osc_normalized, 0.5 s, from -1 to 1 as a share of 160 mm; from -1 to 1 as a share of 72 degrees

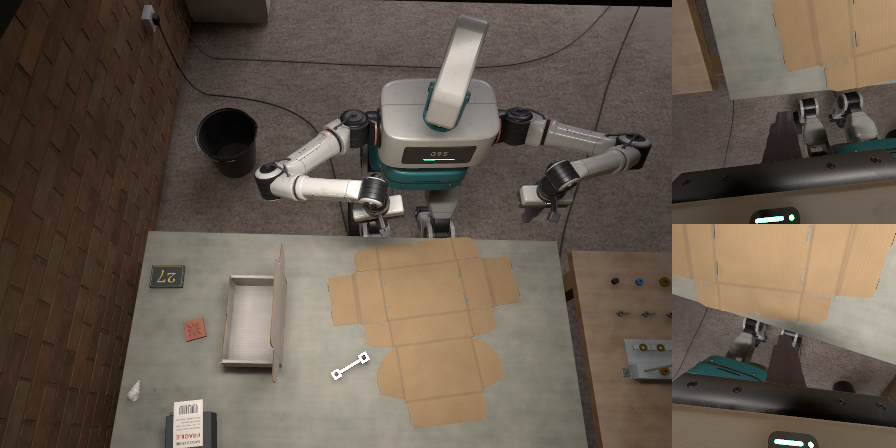R 338 -163 162, -6 18 -98, 6 -98 -19, 0. L 309 260 142, 0 0 -100, 0 -100 0, 0. Base. Camera 895 -317 1518, -39 1 -92, 2 100 1

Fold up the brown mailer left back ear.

[0.010, 0.021, -0.006, -0.122, -0.038, 0.031, 0.99, 0.000, 0.000, 0.000, 0.000, 0.000, 0.000, 1.00, 0.000, 0.000, 0.000]
